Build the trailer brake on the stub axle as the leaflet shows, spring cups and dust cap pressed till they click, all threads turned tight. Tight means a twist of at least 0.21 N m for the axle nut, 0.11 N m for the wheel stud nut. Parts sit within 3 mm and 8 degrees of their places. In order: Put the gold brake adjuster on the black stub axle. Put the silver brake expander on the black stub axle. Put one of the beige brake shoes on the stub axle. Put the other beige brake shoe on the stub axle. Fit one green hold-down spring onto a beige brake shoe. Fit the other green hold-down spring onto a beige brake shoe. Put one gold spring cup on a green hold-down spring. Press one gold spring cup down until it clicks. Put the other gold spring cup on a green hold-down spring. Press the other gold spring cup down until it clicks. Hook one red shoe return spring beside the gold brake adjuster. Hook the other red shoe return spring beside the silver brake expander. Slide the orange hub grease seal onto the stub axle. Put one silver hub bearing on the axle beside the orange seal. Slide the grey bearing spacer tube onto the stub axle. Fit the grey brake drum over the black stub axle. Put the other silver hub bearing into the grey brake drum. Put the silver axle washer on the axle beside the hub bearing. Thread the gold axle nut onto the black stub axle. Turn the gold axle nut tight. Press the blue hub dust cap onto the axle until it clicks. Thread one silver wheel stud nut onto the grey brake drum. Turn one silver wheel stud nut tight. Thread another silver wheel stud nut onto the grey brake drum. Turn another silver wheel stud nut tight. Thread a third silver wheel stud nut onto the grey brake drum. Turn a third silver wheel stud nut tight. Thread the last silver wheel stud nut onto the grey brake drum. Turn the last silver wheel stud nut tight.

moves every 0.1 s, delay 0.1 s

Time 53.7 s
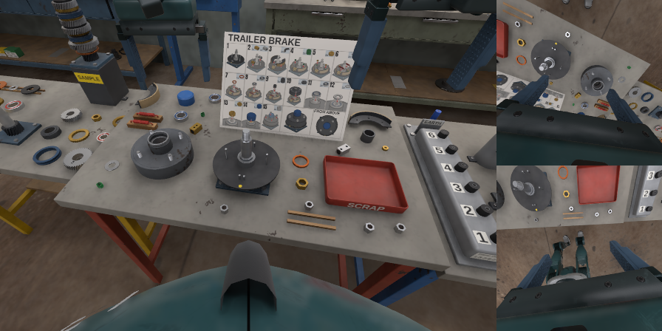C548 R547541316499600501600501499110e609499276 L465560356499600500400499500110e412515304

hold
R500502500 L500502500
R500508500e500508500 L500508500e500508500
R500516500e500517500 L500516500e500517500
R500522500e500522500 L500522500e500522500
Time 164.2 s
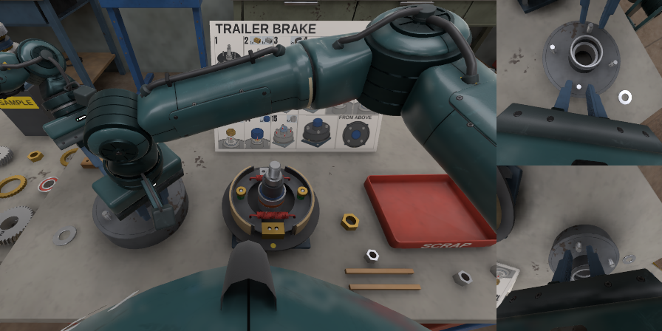C548 R458598308484598514433500426027e539530310 L432598331536587466433500426027e380535283

R500511500 L500512500
R500506500 L500507500
R500502500 L500503500
R500501500
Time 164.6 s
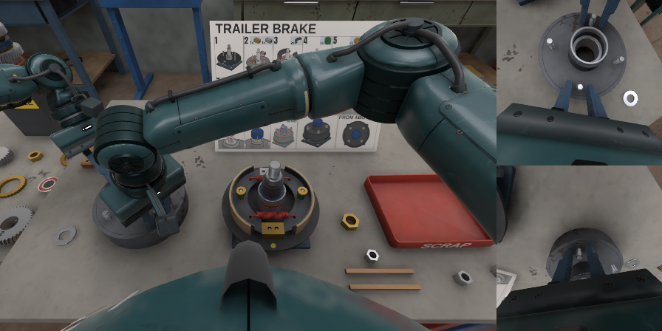C548 R458602308484598514433500426027e539533311 L432602331536587466433500426027e380537283

hold
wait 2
R500500500500500500473 L500500500500499500473
hold
L500500500500500500500
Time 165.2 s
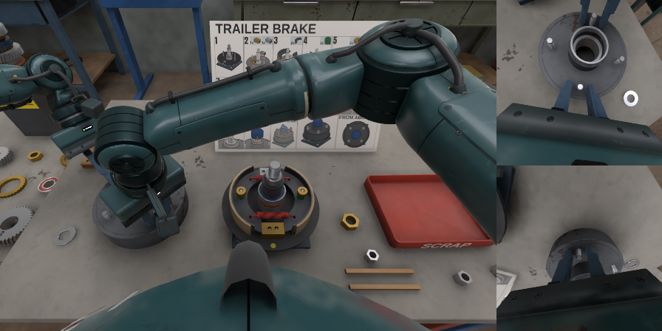C548 R458602308484598514433500426023e539533311 L432603331536587467433500426026e380538283

hold
hold
hold
R500498500 L500498500
R500494500 L500494500
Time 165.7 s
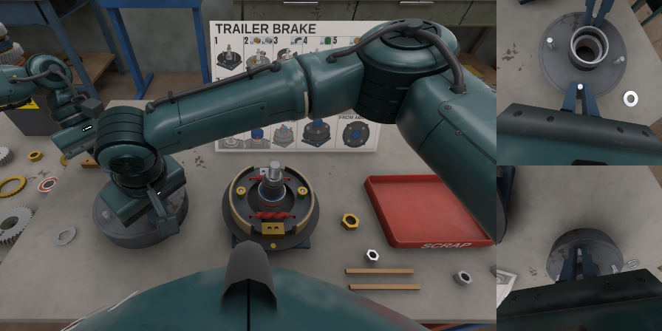C548 R458602309484598514433500426011e539533311 L432603331536587467433500426011e380538283

R500487500e500489499 L500487500
R501477499 L501477500
R503467499501501501500 L503467500
R505460499 L505456500500501500500
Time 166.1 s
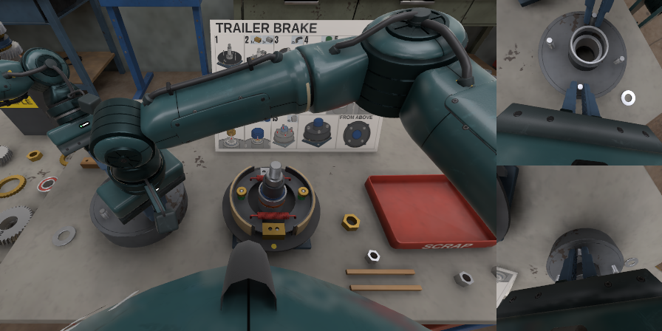C548 R458599308485598513433500426011e539530310 L433599330536587466433499426011e380536282

R509452498 L509453500e502482500
R514451497500501500500 L514453499500501499500e505483504
R519455497 L519457499e507484506
R524458498501501501500 L524459499501501500500e510484509
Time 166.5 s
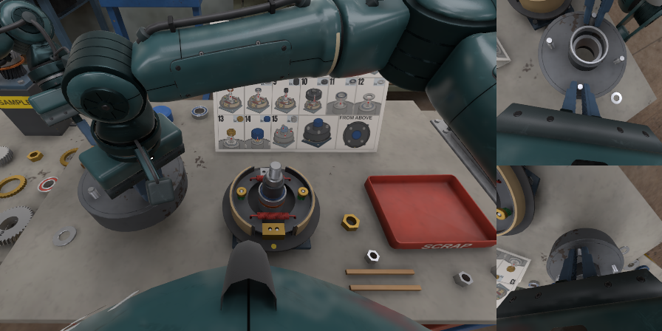C548 R462581308485598514432500426011e544522309 L436582330536587466432499426011e381530283

R529462497501501501500 L529463499e512486511
R533466497 L533467498500501500500e515486513
R537469497 L537471498e518485515
R539474497501501501500 L539475498500501499500e520486516
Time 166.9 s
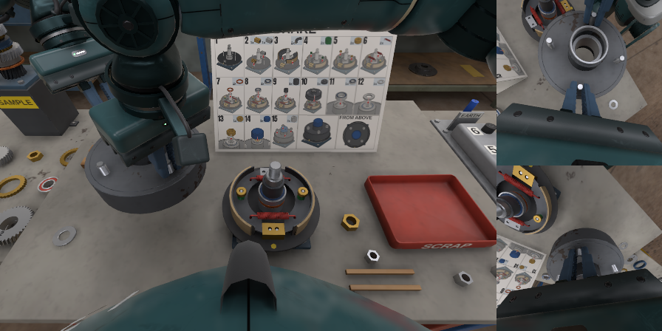C548 R474566307485598514432500427011e556514308 L449567330535587466431499427011e386524287

R541477497501502500500 L541479498500502499500e522489517
R542480497 L542481498e524489517
R542483497 L543483498e526488516
R542484497500502501500 L543485498500501500500e528489516
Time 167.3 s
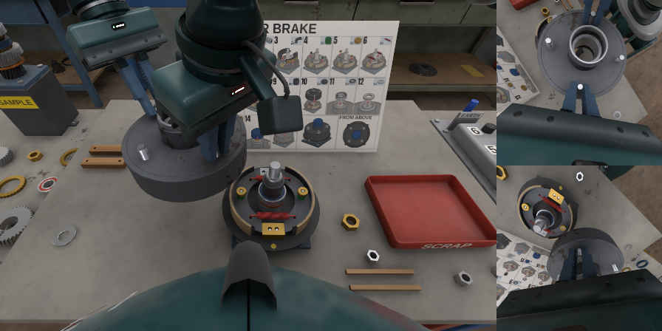C548 R491558306485598514431500428011e574512305 L467559329535587466430499428011e396518294

R543485497 L543486498e530490516
R542487497 L542487497500501499500e529492514
R539490497 L539491497e528494512
R534494497501501500500 L534495498e526496511
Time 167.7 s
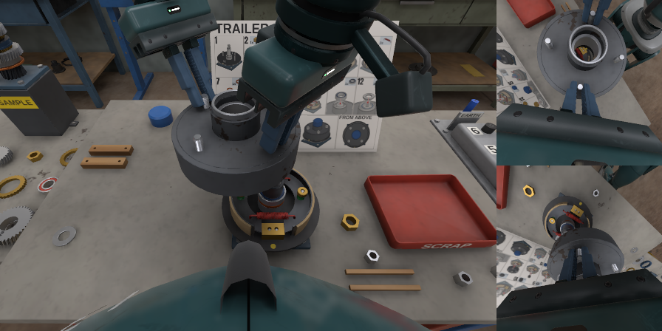C548 R510554305484598514430499429011e592513299 L486554328534587465429499429011e408514301

R526499498 L526500499e519499508
R517504498 L517505499e513502506
R508506499 L509506499e507504504
R502504499 L503505499e502503502
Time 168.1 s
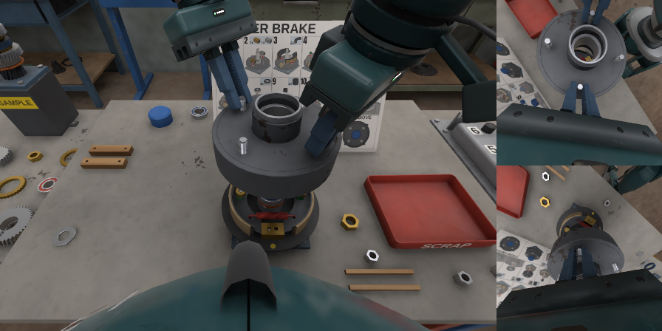C548 R522555304484598515429500429011e603517293 L498556328534587465429500429011e417514305

R500501499 L500501499e501500501
hold
hold
hold
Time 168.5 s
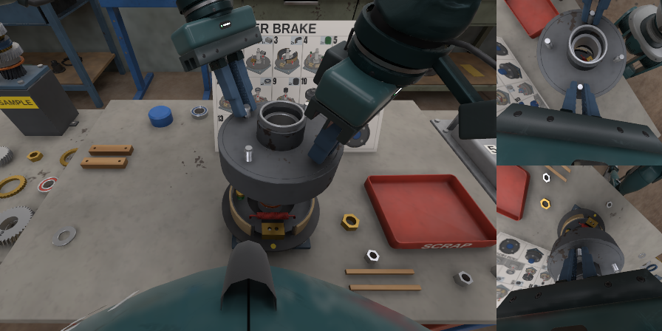C548 R523558304484598515429500430011e605519292 L499559328534587465429500430011e417515305

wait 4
R499497498500501500500 L500497499500501499500
R498499497501502500500 L500499499500502500500
R497503497501503500500 L500502499500503500500
R498508497 L500507499
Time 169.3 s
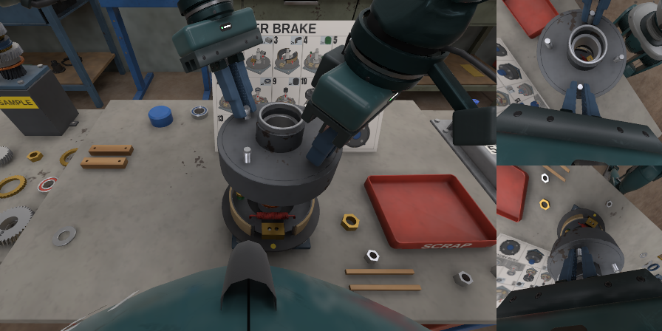C548 R522559304485598516427500431011e604519293 L499560328533588465427500431011e418515305

R499518498501501500500e501508502 L500518499
R499527499e503511502 L500526499
R499531499e502515503 L500531499
R500528499e501515503 L500528499
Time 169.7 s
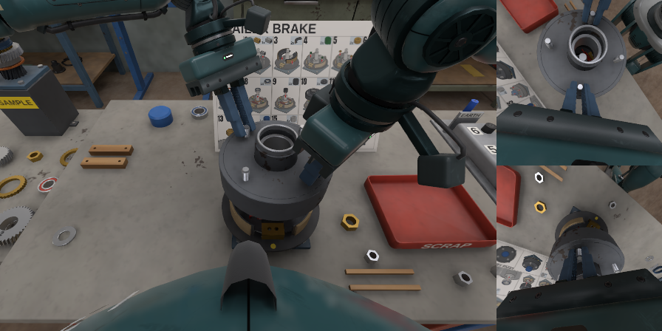C548 R522570303485597517426500432011e604523294 L498571328532588465427500432011e417519307

R500519499e500510502 L500519499
R500508499e500505501 L500508499
R500500498 L500500498
hold
